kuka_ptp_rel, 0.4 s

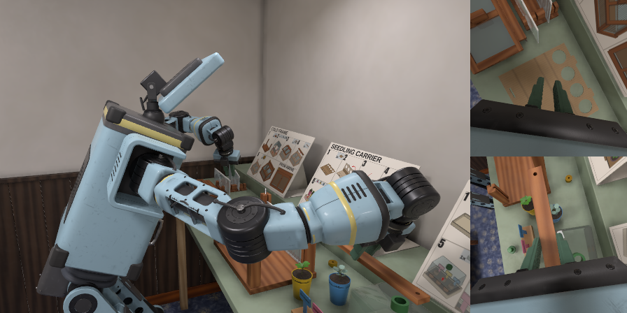R joints 91 71 -45 60 -76 110 -94, 466 -566 203, 3 52 -86, 100 -5 0, 29. L joints 127 49 -102 123 -106 99 120, 473 271 170, 28 35 -89, 75 -67 -2, 19. Torso joints 425. Base. Camera -53 -1082 580, 37 90 -22, 93 -38 0

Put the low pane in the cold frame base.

R: PTP_REL {A1 0.39, A2 0.06, A3 0.13, A4 0.09, A5 -0.01, A6 0.26, A7 0.17}
R: GRIP(0.4)
L: PTP_REL {A1 0.89, A2 8.93, A3 -2.00, A4 -7.30, A5 -2.28, A6 0.44, A7 -2.73}
SET_torso({t1 -1.9})
